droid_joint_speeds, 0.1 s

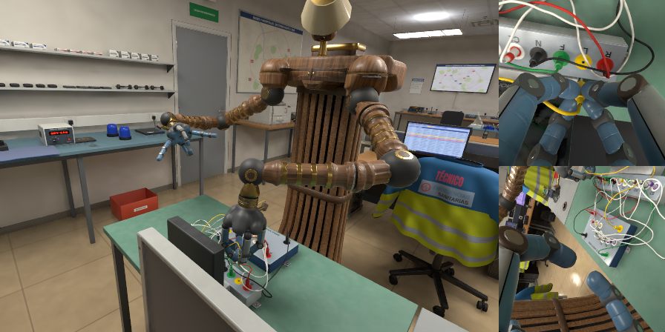R joints 95 62 -88 107 130 -77 125, 541 -354 353, 14 92 -36, -40 -28 -88, 24, tips 0 -22 163, 146 0 157, 0 22 163, -143 0 160. L joints 44 69 -94 95 64 -83 16, 726 189 138, 10 -2 -99, -80 59 -9, 5, tips 0 13 176, 15 -1 175, 2 -12 176, -10 3 175. Torso joints 398. Base. Camera 1219 665 661, -70 -65 -30, -69 72 5

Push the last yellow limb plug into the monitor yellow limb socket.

[0.00, 0.00, 0.00, 0.00, 0.00, 0.00, 0.00, 0.88, 0.000, 0.000, 0.000, 0.000, 0.000, 0.000, 0.000, 0.000, 0.000, 0.000, 0.000, 0.000, -0.02, -0.14, -0.10, -0.13, -0.14, 0.13, -0.05, 1.00, 0.000, 0.000, 0.000, 0.000, 0.000, 0.000, 0.000, 0.000, 0.000, 0.000, 0.000, 0.000, 0.002, 0.000, 0.000, 0.00]
